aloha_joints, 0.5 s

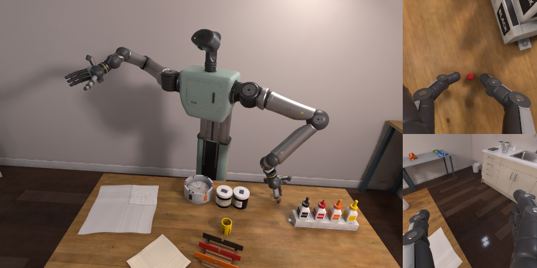R joints 87 125 -57 134 -47 -9 -154, 437 -558 608, 92 -22 -34, -22 -97 3, 126, tips 0 -75 145, 23 74 147, 0 74 147, -23 74 147. L joints 46 85 -110 124 -56 -55 -52, 145 507 53, -8 45 -89, 100 1 -8, 29, tips 0 24 145, 23 -103 129, 0 -23 147, -23 -101 131. Torso joints 829. Base. Camera 1278 462 1007, -81 -33 -49, -40 92 5
[0.806, 1.486, -1.922, 2.170, -0.975, -0.965, -0.915, 0.23, 0.000, 0.024, 0.145, 0.023, -0.103, 0.129, 0.000, -0.023, 0.147, -0.023, -0.101, 0.131, 1.513, 2.189, -0.993, 2.344, -0.818, -0.152, -2.695, 1.00, 0.000, -0.075, 0.145, 0.023, 0.074, 0.147, 0.000, 0.074, 0.147, -0.023, 0.074, 0.147, 0.829, 0.000, 0.000, 0.000]

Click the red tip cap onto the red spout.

[0.788, 1.472, -1.930, 2.139, -0.905, -0.951, -0.956, 0.23, 0.000, 0.024, 0.145, 0.023, -0.104, 0.129, 0.000, -0.023, 0.147, -0.023, -0.103, 0.129, 1.513, 2.188, -0.993, 2.344, -0.818, -0.153, -2.695, 1.00, 0.000, -0.075, 0.145, 0.023, 0.074, 0.147, 0.000, 0.074, 0.147, -0.023, 0.074, 0.147, 0.829, 0.000, 0.000, 0.000]
